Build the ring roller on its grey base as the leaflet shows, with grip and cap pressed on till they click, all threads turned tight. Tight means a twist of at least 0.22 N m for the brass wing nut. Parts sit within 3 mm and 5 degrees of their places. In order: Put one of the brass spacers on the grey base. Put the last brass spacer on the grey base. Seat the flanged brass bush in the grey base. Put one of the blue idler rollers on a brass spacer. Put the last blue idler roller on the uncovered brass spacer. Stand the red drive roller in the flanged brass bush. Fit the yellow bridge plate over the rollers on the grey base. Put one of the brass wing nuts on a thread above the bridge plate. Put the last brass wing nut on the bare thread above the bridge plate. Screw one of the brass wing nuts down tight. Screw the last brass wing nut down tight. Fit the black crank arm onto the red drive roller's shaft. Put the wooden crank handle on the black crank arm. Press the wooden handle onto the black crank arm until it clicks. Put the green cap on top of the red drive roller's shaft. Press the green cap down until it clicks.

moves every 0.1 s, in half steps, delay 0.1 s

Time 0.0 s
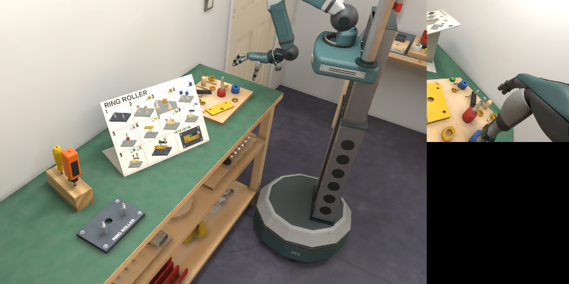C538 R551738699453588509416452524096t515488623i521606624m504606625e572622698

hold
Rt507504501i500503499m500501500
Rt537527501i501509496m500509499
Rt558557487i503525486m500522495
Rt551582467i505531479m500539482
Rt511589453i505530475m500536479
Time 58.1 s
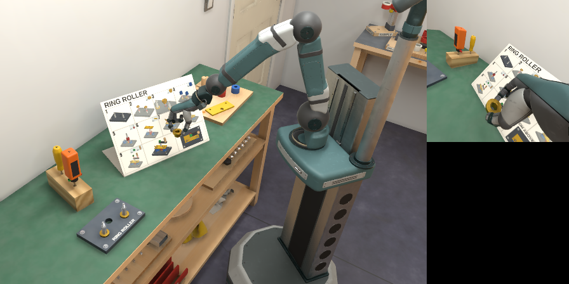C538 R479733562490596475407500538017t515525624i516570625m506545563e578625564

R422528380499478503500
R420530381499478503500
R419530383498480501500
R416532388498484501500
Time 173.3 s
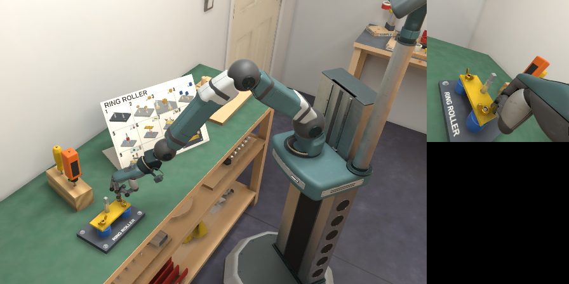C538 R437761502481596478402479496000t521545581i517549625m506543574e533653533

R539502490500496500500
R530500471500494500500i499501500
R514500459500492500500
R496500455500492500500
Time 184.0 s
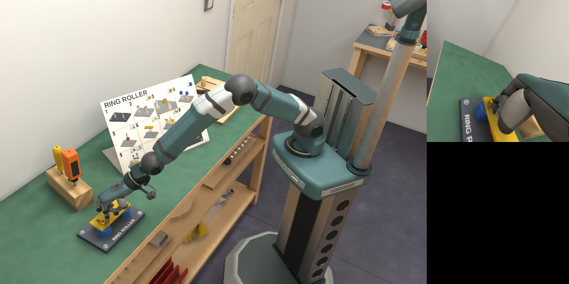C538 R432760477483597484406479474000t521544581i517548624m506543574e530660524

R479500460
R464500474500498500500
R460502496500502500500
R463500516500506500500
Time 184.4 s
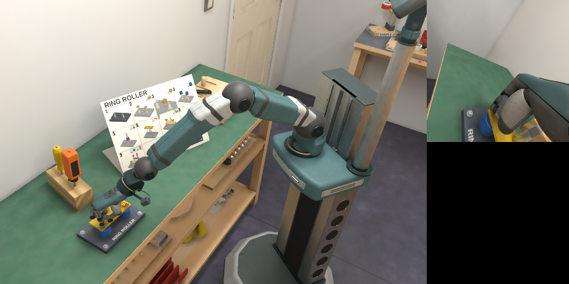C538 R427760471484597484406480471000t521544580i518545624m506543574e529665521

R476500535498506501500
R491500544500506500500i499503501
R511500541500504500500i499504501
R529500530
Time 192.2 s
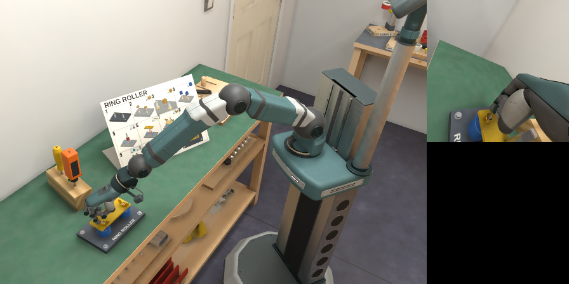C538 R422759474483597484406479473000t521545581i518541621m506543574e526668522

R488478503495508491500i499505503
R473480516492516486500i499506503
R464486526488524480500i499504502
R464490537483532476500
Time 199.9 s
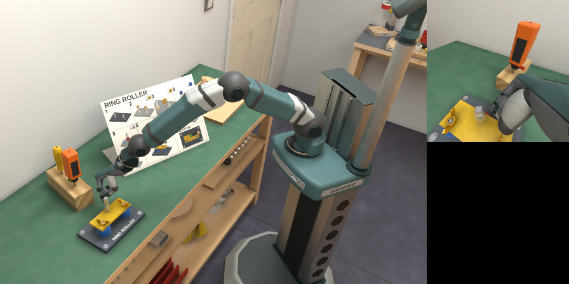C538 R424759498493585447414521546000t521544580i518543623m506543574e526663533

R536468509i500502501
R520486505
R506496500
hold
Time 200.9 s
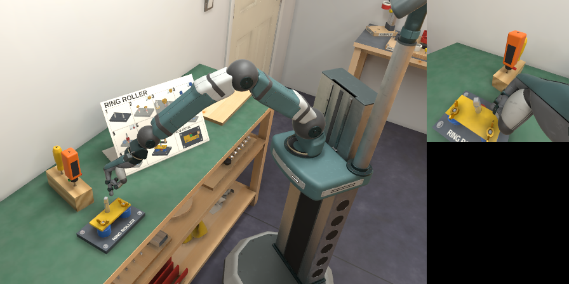C538 R431753500493585447414521546000t521544581i517548625m506543574e531654535

Rt495460542i498549500
Rt495449531i499546496
Rt497456511
Rt499476499
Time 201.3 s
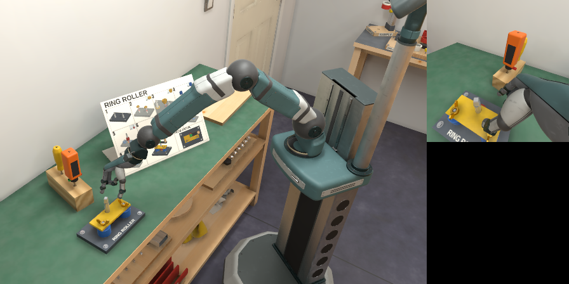C538 R431753500493585447414521546052t516504626i515597626m506543574e531654535

hold
Rt500496499
R503498505t499512501i500490502
R515490517500502500500t499515501i500489502
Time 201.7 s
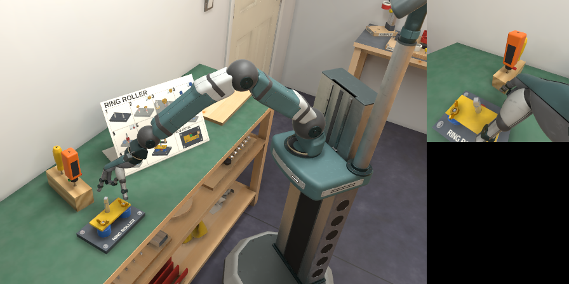C538 R431753500493585448414521546070t515489623i515605624m506543574e531654535

R530480535502504499500t500512500i500487501
R550470555502504499500t500508496
R567462571504506499500t500509490
R578454581504506499500t501512483i500494489
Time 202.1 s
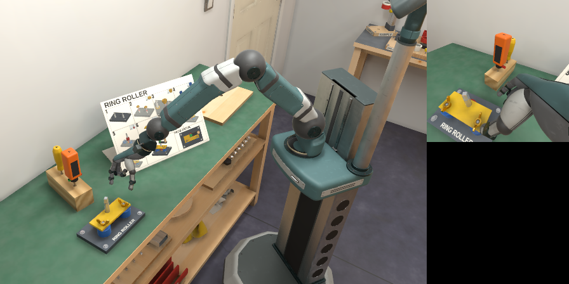C538 R439748509491585449415520548046t515505623i515590626m506543574e537647538

R585450587504508499500i501490484
R588452590504510499500t501510491i501490484
R588454590505510497500t500503497i501491491
R588454590505510497500t500505499i500497496
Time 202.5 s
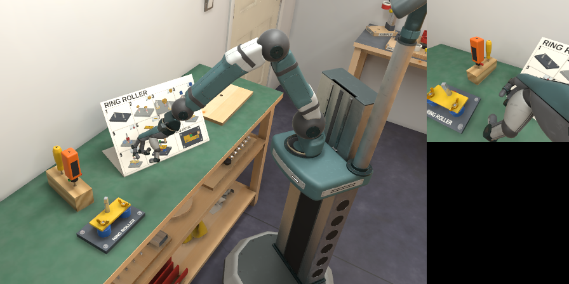C538 R457738528488587452418519555027t516518607i516578610m506543574e554633546

R589456592505512497500i500497499
R587456595505514497500t500500499
R586458597505516497500t500501499i501496499m500500498
R585464601505518497500t500499500i500499500m500501500
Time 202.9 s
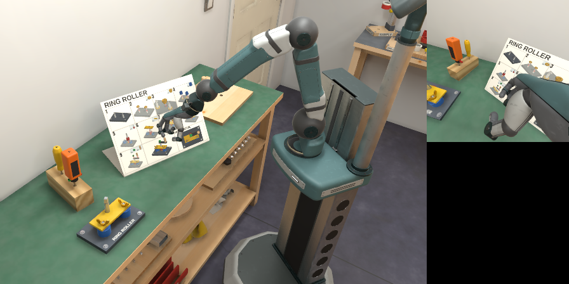C538 R476728548484588456425518563023t516520606i516574608m506543574e574624551

R584468604505520497500t500501500i500498499m500500499
R581472609507522496500t500499500i500500501m500500501
R576478614507524496500t500501500i500497500m500499500
R569488620507526496500i500499500m500500501
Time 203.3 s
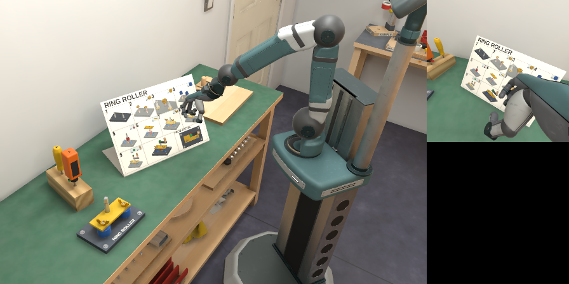C538 R494722569479590462436516575022t516521606i517572608m506544574e594621552

R564498624507528494500t500503500i500497499m500500499
R556508630507528494500t500501500i500501500m500500501
R548518632507526494500
R542526634507526494500m500500501
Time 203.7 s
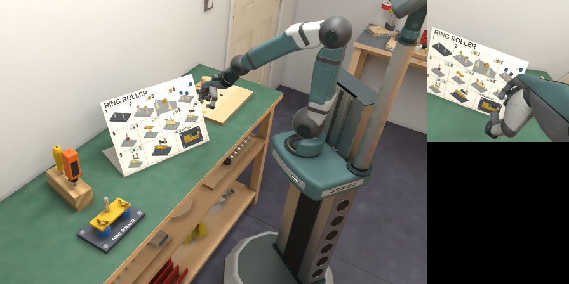C538 R506722595475592470452515587019t516523606i517571607m506543574e599621550

R538532635507524496500
R534538636507522494500
R528540635505520495500
R520544636505518497500
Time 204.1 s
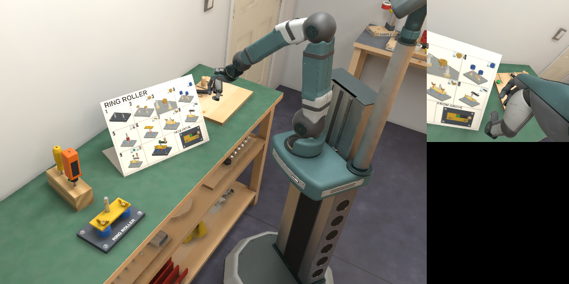C538 R512729622474594478468514594020t516522606i517572608m506543575e589621558

R511548634505514497500
R502552632505510497500
R495554630505508497500
R487554628505506497500
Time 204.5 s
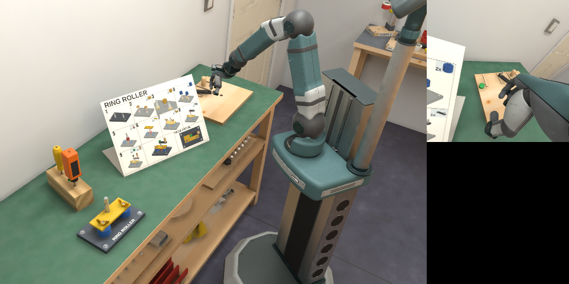C538 R513740649475595482477512597020t516522606i517572608m506543575e577627577

R478554626503504497500
R471556624503502497500
R469556622
R470554622504500499500
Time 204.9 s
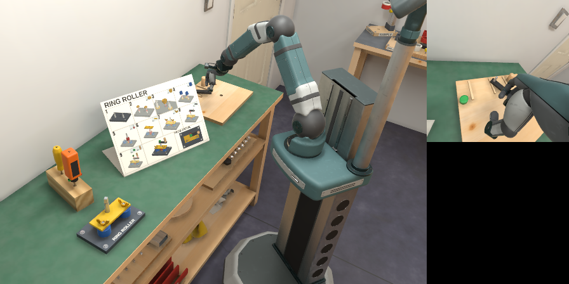C538 R507752676478596484480511597020t516522606i517572608m506543575e567641597

R474554619506500498500
R477554608504500499500
R482550588504502499500
R491542558
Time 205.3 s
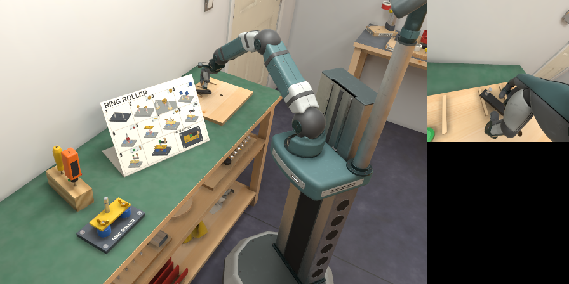C538 R501763699480597486481510598020t516522606i517572608m506543575e560661613

R496532530
R499516513
hold
R500500500
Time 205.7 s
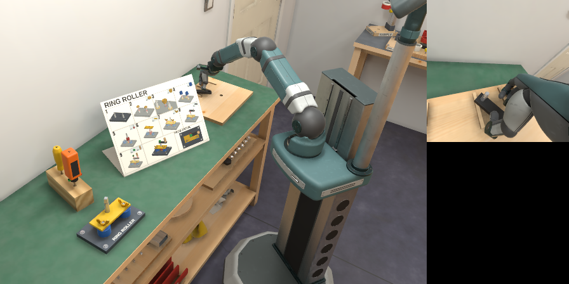C538 R500768705479597487481509598020t516522606i517572608m506543575e558671618

hold
hold
hold
R498500501
hold
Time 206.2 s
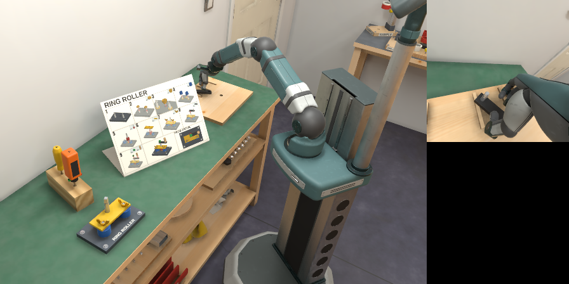C538 R500769705479597487481509598020t516522606i517572608m506543575e558671618

R498500501
hold
hold
R500508500500498500500
R500518500501498498500
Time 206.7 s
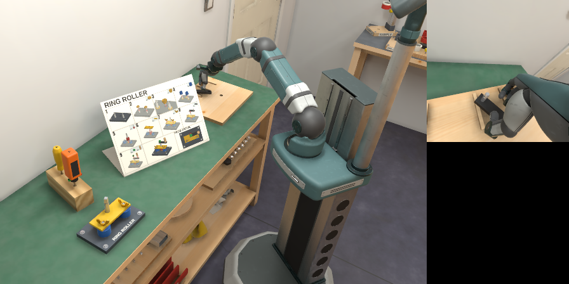C538 R500769705479597487481509598020t516522606i517572608m506543575e558671618

R500528500
R500532500502498499500
R500530500
R500524500
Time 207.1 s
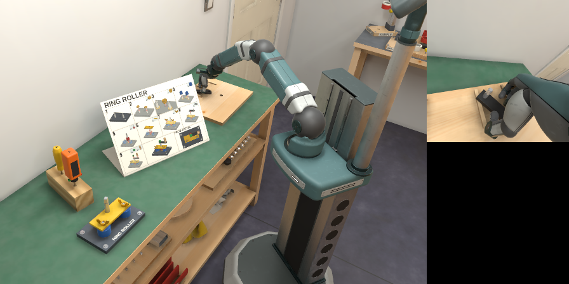C538 R500774705480597488479508598020t516522606i517572608m506543575e557674619

R500512500
R500502500
hold
Rt501505500i500495500
hold
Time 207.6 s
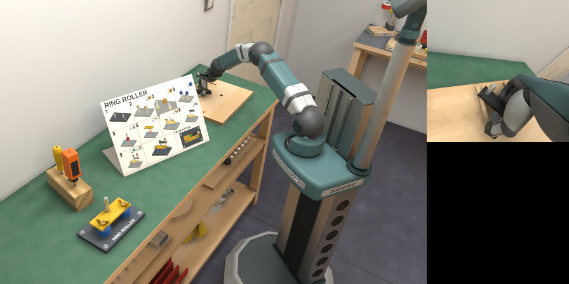C538 R500777705480597488479508598020t516522606i517572608m506543575e557676620

Ri501495500
Ri501495500
Ri500495500
Rt500497500i500499500
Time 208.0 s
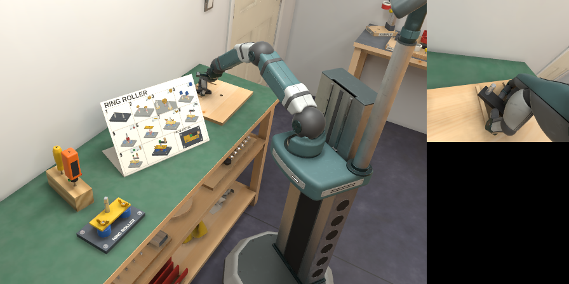C538 R500777705480597488479508598012t517527606i518566608m506543575e557676620

Rt500502499i501496498m500500498
Rt501508497i502492496m500500497
Rt501512496i502489494m500500497
Rm500500497
Rt501513495i502487494m500500497
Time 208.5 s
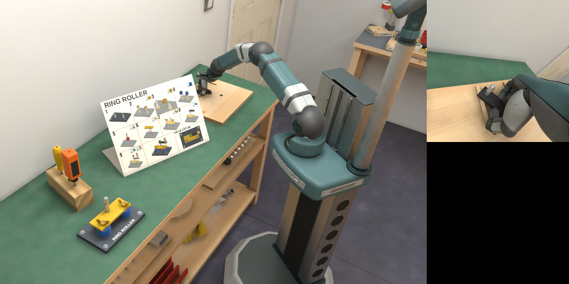C538 R500777705480597488479508598011t517527606i518564607m506543572e557676620

Rm500500497
Rm500500497
Rm500500497
hold
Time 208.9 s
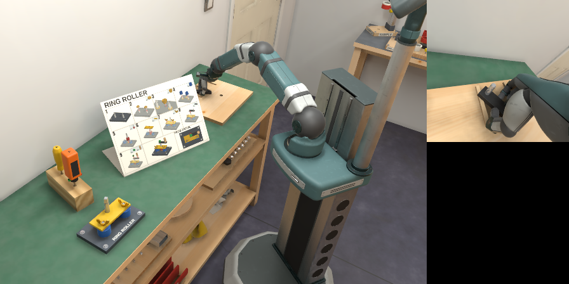C538 R500777705480597488479508598010t518528606i518564608m506543568e557676620

Rm500500497
hold
R501492496t502519491i504480489m500501498
R506476490t503526486i506475483m500501498
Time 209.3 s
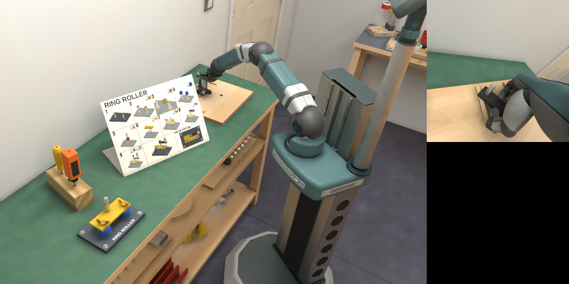C538 R500777705480597488479508597010t518529606i518564608m506544565e557676620

R519460470t503526485i506474482
R538454440t503527484i506473481m500501499
R553454413t503526485
R564458398t503526486
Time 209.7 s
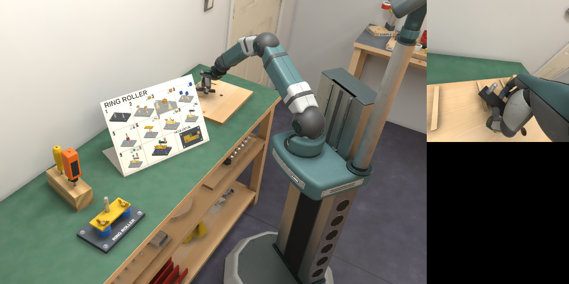C538 R506769696480597488479507598009t518530605i518564608m506545563e560665616

R570460390502498499500
R571462386
R564464383499498498500
R553464380499496498500
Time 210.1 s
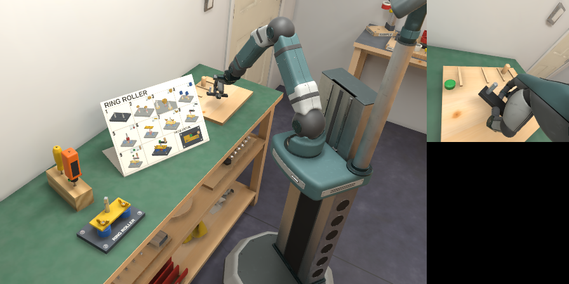C538 R521761672480597490479505598009t518531605i518565609m506545563e568644602

R535462375499492498500
R517462371499486498500
R498464370501480498500i506472479
R479466369502476499500
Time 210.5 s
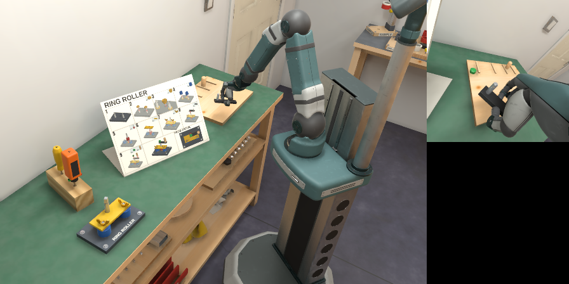C538 R527753645481598490471504596009t518531605i518565609m506545563e576630584

R463470369500470500500
R449474373500466500500
R437476374500464500500
R431478375500462500500
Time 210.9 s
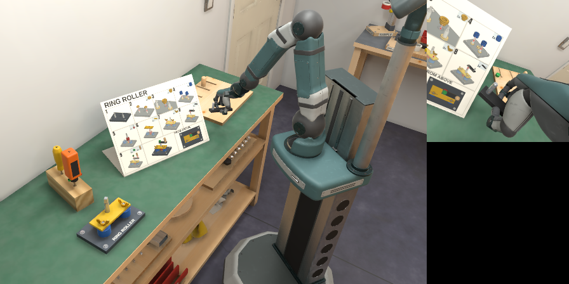C538 R520747619484598488451503587009t518531605i518565609m506545563e582624567

R429480374500460500500
R428484372500458500500
R427486373501458502500t503525487
R425488373501458502500
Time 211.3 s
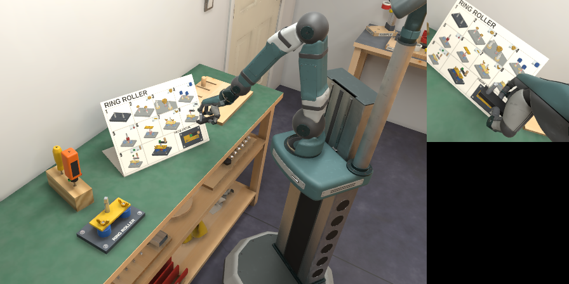C538 R507743593488598485427502568009t518531605i518565609m506545563e584622559

R422490372501460502500
R420492372501462502500
R419496375501464504500
R417498377501466504500
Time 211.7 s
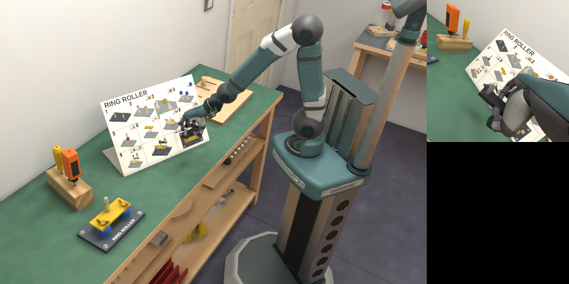C538 R491742568492598483410500544009t518531605i518564609m506545563e579623555

R415500378501468502500
R415502378501470502500
R417502377499472504500
R419502377499474504500
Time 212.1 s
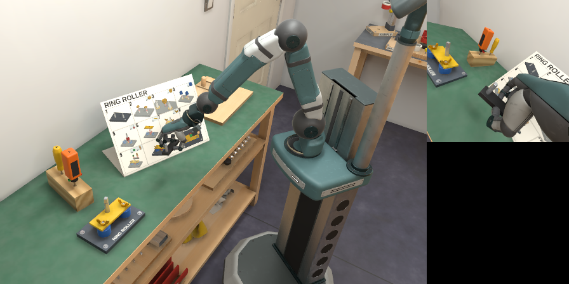C538 R473742544495598483402499522009t517531605i518564609m506545563e567626551

R418502379499476504500
R417504382501476504500
R415504384501478502500
R413504385499482502500
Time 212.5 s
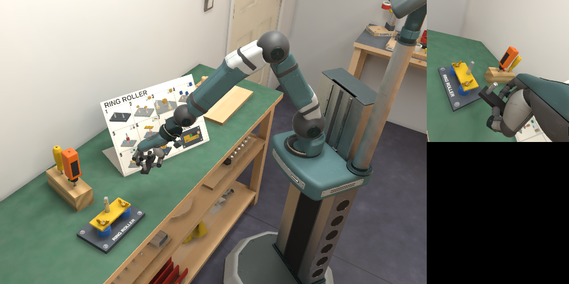C538 R456743519497598483400497504009t517531605i518564609m506545563e553633544

R413504385499484504500
R416506386499484504500t503524488i507472478
R422506388499484504500
R433508396499486502500
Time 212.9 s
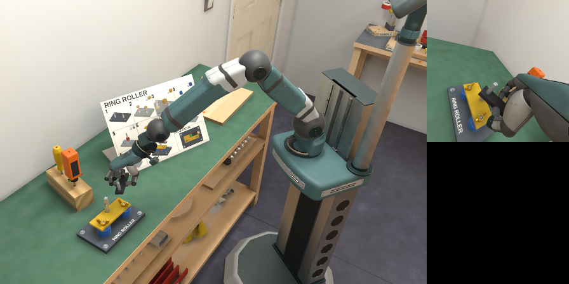C538 R438744496498598482400496492009t518531605i517564609m506545563e540645534

R448512415499490502500
R466516443499494502500
R483514469499496502500
R494506487
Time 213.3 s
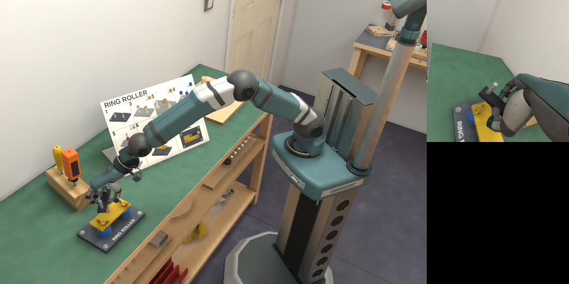C538 R428747480498598482401495485009t517530605i517564609m506545563e531657526

hold
hold
R500500500
hold
hold
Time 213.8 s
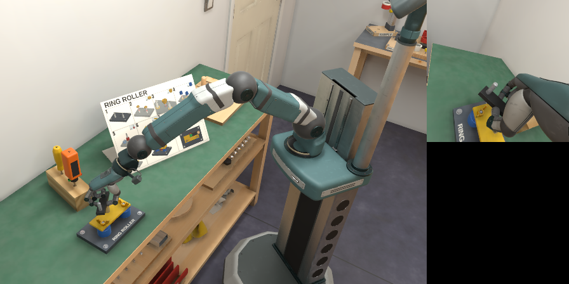C538 R428748479497598482401495485009t517530605i517564609m506545563e531659525

R502498499
hold
R502498499
hold
hold
